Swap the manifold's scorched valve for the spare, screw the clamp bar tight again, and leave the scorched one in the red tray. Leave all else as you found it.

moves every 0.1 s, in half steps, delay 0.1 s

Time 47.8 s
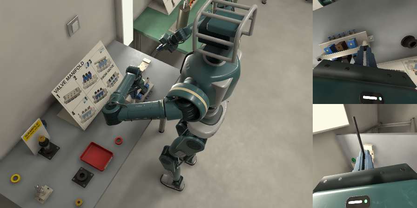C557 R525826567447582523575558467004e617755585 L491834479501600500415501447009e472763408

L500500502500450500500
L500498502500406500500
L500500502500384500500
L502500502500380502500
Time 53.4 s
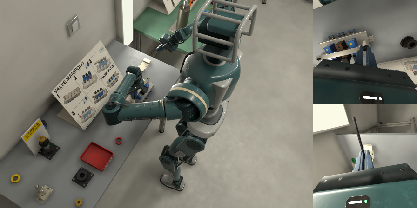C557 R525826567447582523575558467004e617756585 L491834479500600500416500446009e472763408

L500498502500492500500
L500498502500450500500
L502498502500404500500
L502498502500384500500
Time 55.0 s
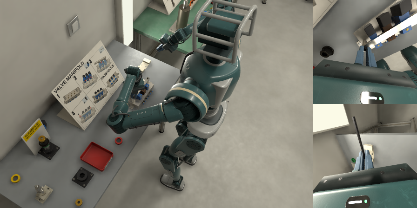C557 R525826567447582523575558467004e617756585 L491833479501600500589499545009e478779405

L500500502500382500500
L500500502498380500500
L500500502498380500500
L500500502500382502500
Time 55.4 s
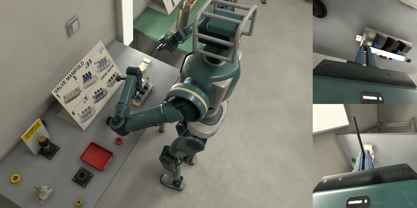C557 R525826567447582523575558467004e617756585 L491833479501600500520500598009e481785405

L500500502500382502500
L500500500500382500500
L500500500500390500500
L500500500500430500500
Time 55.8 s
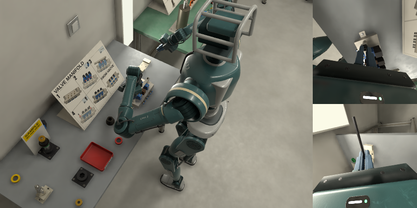C557 R525826567447582523575558467004e617756585 L491833479500600500438500579009e485791405

hold
hold
hold
L500500500500500500514
L500500500500500500508
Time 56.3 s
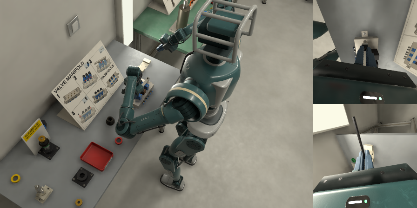C557 R525826567447582523575558467004e617756585 L491833479501600501430500571009e486792405

hold
hold
L500500500500524500500
L500500500500570500500
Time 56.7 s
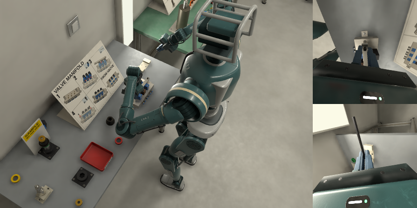C557 R525826567447582523575558467004e617756585 L491833479501600501432500573017e485791405

L500500500500600500500
L500500500500608500500
L500500500500610498500
L500500500500612498500
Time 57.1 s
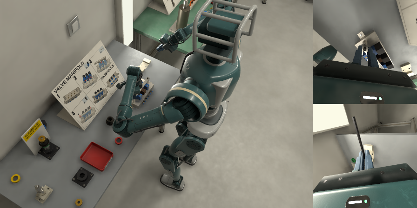C557 R525826567447582523575558467004e617756585 L491833479500600500488500599017e482787405

L500500500502610500500
L500500500502610500500
L500498500502610500500
L500498500500610500500
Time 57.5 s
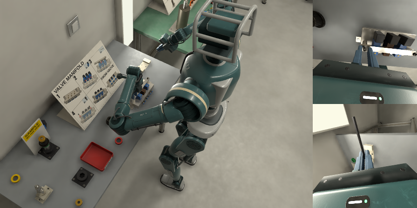C557 R525826567447582523575558467004e617756585 L491833479500600500566500575017e479781405

L500500500500610498500
L500500500500610498500
L500500500502610500500
L500500500502610500500
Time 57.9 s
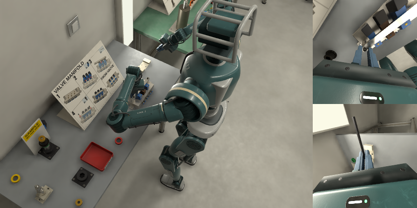C557 R525826567447582523575558467004e617756585 L491833479501600500600499502017e476776405

L500500500500610500500
L500500500500610500500
L500500502502610500500
L500500500502610498500
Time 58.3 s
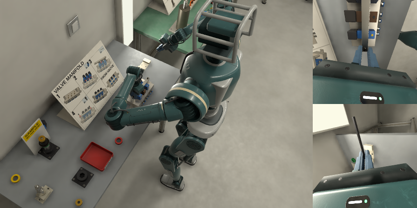C557 R525826567447582523575558467004e617756585 L491833479500600500560500420017e474770406

L500498500500610498500
L498500500500610500500
L500500500500586500483
L500500500500542500500
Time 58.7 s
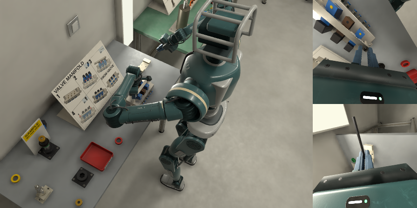C557 R525826567447582523575558467004e617756585 L491833479501600500483500401017e473766407

hold
hold
L500500502500474500500
L500500502500430500500
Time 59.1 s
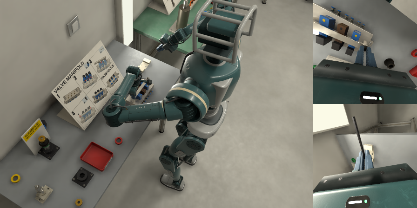C557 R525826567447582523575558467004e617756585 L491833479501600500473500404009e473766407

L500500502500400500500
L500500502500390500500
L500500502500386502500
L500500502500386502500
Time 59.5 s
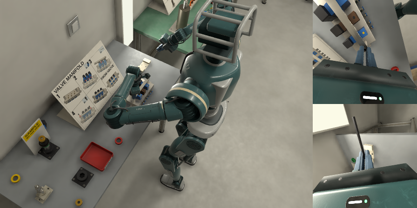C557 R525826567447582523575558467004e617756585 L491833479501600500536499407009e474769406

L500500502500388500500
L500500502500390500500
L500500500500390500500
L500500500500390500500
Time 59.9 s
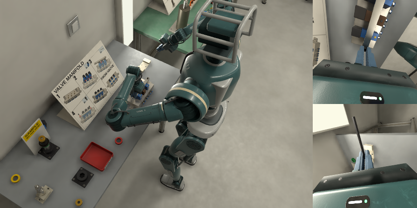C557 R525826567447582523575558467004e617756585 L491833479501600500594499466008e476774406

L500500500500390500500
L502500500498390500500
L502500500498390500500
L500500500498390500500
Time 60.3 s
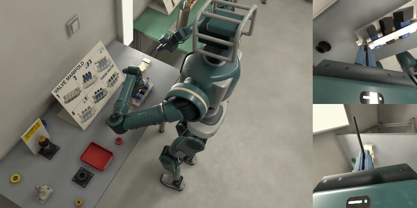C557 R525826567447582523575558467004e617756585 L491833479501600500583499556008e479781405

L502500500500390500500
L502500500500390502500
L502498500498390500500
L502498500498388500500
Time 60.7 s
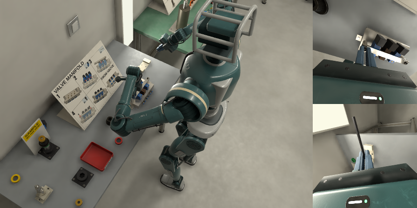C557 R525826567447582523575558467004e617756585 L491833479500600500514500599008e482786405

L502498500500390500500e514522501
L502498500500390500500
L502498500500414498500
L500500500500458500500
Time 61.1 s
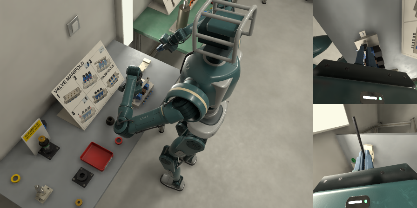C557 R525826567447582523575558467004e617756585 L491832479501600500437500578008e485791405

hold
hold
L510500495
L519500491
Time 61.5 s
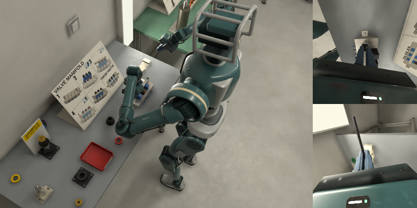C557 R525826567447582523575558467004e617756585 L492832479501600501430500571008e486792405

L533500486
L545500483
L555500483
L563500484
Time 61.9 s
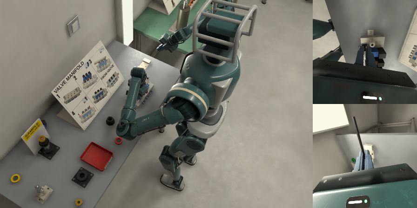C557 R525826567447582523575558467004e617756585 L498832477500600501430500571008e487793403

L568500492
L566500498
L562500502
L559500506
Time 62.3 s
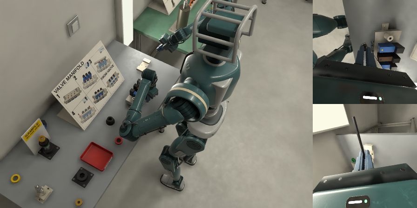C557 R525826567447582523575558467004e617756585 L512832475500600501430500571008e490797405

L549500509
L537502510
L520508505
L506512502500500500522
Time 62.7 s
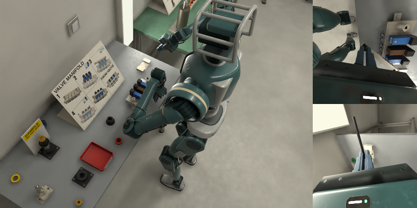C557 R525826567447582523575558467004e617756585 L524833477500600501430500571008e494801411

L502510500
hold
hold
hold
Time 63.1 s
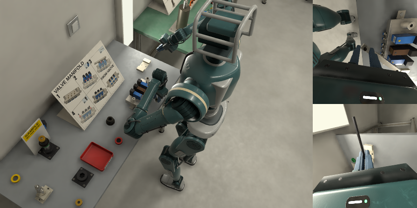C557 R525826567447582523575558467004e617756585 L524834477500600501430500571030e494802411

hold
L487476511502518508500
L475456522507540516500e458452529
L466468532509556523500e446434531
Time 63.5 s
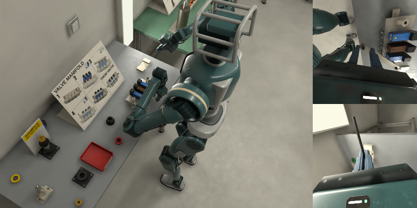C557 R525826567447582523575558467004e617756585 L522831478496600502437496578030e493800412

L458490539508566532500e448428529
L456498541504570538500e454428531
R500500500 L456500541502570540500e468438528
L456504541496570540500e478452527
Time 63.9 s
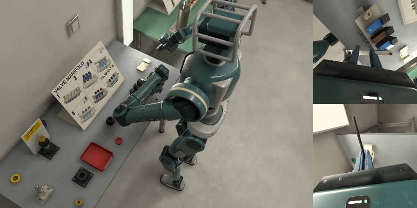C557 R525826567447582523575558467004e617755585 L512828487472595515492482598030e480782420

L458506539493566543500e484460527
L462508534490560541500e488462529
L468508530490552537500
L477506521494534526500
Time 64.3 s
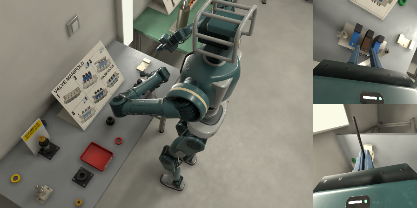C557 R525826567447582523575558467004e617756585 L503830495454585526541495591030e477774426

L489502513497518514500
L494500504498508506500
L498500500
hold
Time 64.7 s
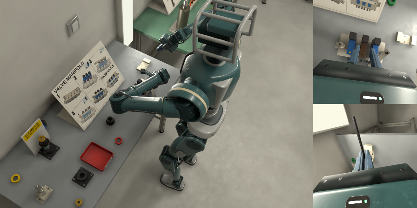C557 R525826567447582523575558467004e617756585 L502830496451582529549499587030e477772427

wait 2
L494520502
L488538503498500500500
L486540505
L490532505
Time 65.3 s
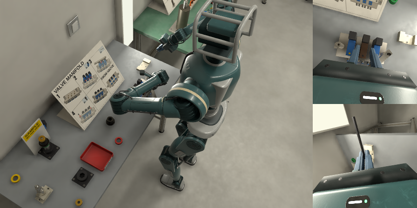C557 R525826567447582523575558467004e617756585 L500836497450582528549500587030e478775427

L492526504
L492522504500500500470
L494514502
hold
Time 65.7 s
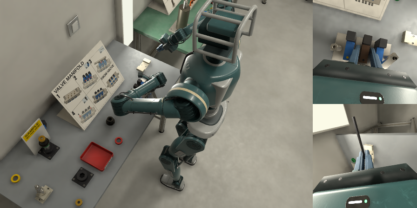C557 R525826567447582523575558467004e617756585 L498841498451582528549500587023e479777427

hold
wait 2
L500490500
L500474500
L500446500e488470503
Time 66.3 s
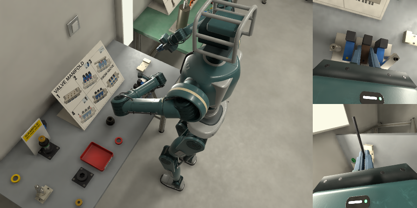C557 R525826567447582523575558467004e617756585 L498840498451583528549500587022e478776427

L498426496e484460499
L484432471500496500500e480462473
L468450442500492500500e476466441
L453474413500490500500e478472409
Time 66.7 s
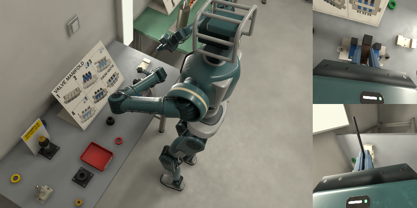C557 R525826567447582523575558467004e617756585 L497828495451583527548500588022e475769424

L443492395500488500500e485476383
L441500387500488500500e496474370
L441500387500488500500e508470363
L441500387500488500500e524470364
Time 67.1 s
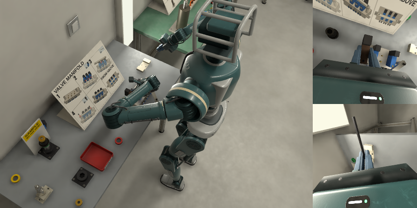C557 R525826567447582523575558467004e617755585 L486824474449583523541500591022e473763400

L441500387498486500500e536468368
L441500385498486500500e552468373
L441502385500488502500e566466376
L441504387500488502500
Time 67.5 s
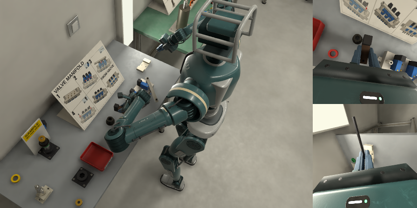C557 R525826567447582523575558467004e617756585 L471824445447583517530500595022e485754363

L443510387498486500500
L443516387498486500500
L443522387500488502500
L443526387500488502500
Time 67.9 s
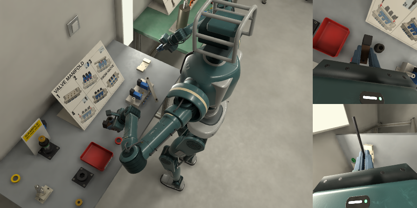C557 R525826567447582523575558467004e617756585 L459827421445583512521500598022e503749345

L443528389500488502500
L445532391500488502500
L450530399500488502500
L468518436
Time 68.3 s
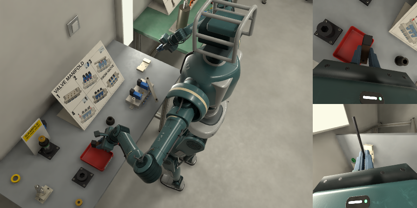C557 R525826567447582523575558467004e617756585 L448833399443582508513500599022e511747340

hold
L500498500
hold
hold
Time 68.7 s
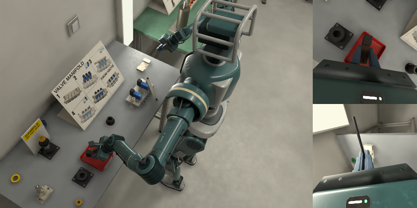C557 R525826567447582523575558467004e617756585 L444836391443582506510500599022e513747339

hold
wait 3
Le494496500
hold
hold
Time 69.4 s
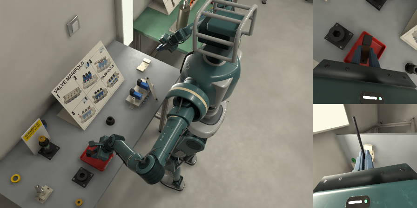C557 R525826567447582523575558467004e617755585 L444836391443582506510500599022e512746340

hold
L500498500
hold
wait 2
Re498500500 Le486484507
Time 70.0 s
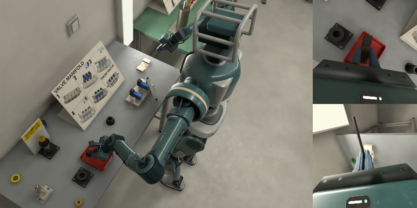C557 R525826567447582523575558467004e617755585 L444836391443582506510500599022e512746340

hold
hold
Re500500502 Le486486507
hold
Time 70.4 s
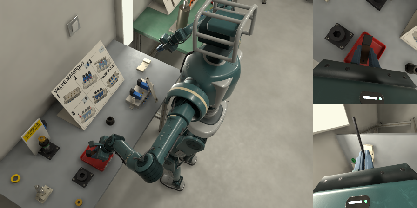C557 R525826567447582523575558467004e617755585 L444836391443582506510500599022e511744340

hold
Re500500500 L498496502e492490504
Le490488507
hold
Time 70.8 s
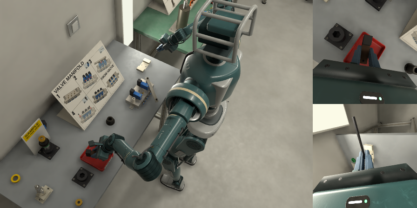C557 R525826567447582523575558467004e617755585 L444836391443582506510500599022e509742341

Le492492506
Le489486509
L502500502e487482509
Le487486511
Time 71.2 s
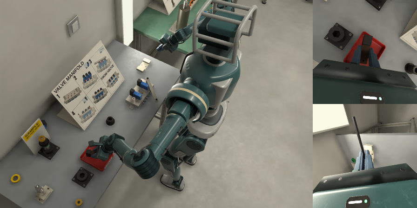C557 R525826567447582523575558467004e617755585 L444836391443582506510500600022e507739343

Le485484513
L500502504e483482513
L509520511500502500500e500530498
L515546517500502500500e536598474
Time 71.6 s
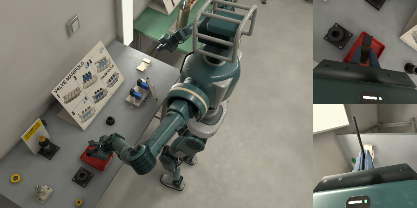C557 R525826567447582523575558467004e617755585 L445838392443582506510500599022e505739344

L513550511e558622468
L506540504
L504530498
L498516504
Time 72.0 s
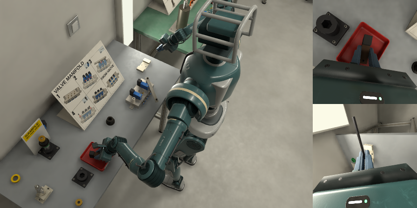C557 R525826567447582523575558467004e617755585 L447846394443582506511500599022e514757340

L500510500
hold
hold
hold
L502494498498500500515
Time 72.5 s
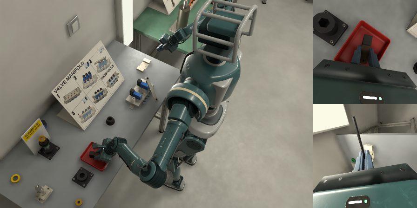C557 R525826567447582523575558467004e617755585 L446848394443582507511500599022e516762340

L504488498498500500513
L506482502
L506482500
L506484498
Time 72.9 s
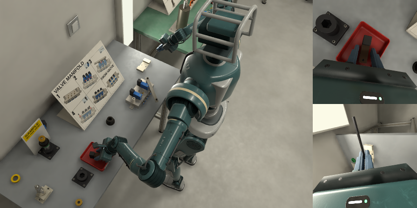C557 R525826567447582523575558467004e617755585 L447846394443582506511500599035e514758340

L506486502e465440514
L506486506502502500500e469452514
Re498496502 L506484504e488468507
Re498498502 L508482498500500500500e502478500
